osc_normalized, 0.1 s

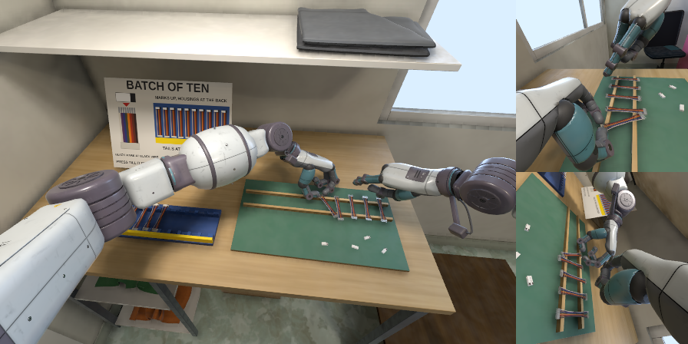R 652 -358 90, 42 -10 -90, 57 80 17, 0, tips 44 96 117, 40 136 150, 8 49 80. L 698 -199 16, -37 -20 -91, -38 92 -5, 4, tips 27 -38 130, 27 -71 136, 8 -54 93. Base. Head 0 46. Camera 202 1 631, 70 0 -72, 0 -100 0

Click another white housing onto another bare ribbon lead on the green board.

[0.000, 0.000, 0.000, 0.000, 0.000, 0.000, 1.00, 0.000, 0.000, 0.000, 0.000, 0.000, 0.000, 0.000, 0.000, 0.000, 0.000, 0.000, 0.000, 0.000, 0.000, 0.000, 0.76, -0.007, 0.014, 0.004, -0.003, -0.021, -0.003, 0.000, 0.000, 0.000, 0.000, 0.000, 0.000, 0.000, 0.000]
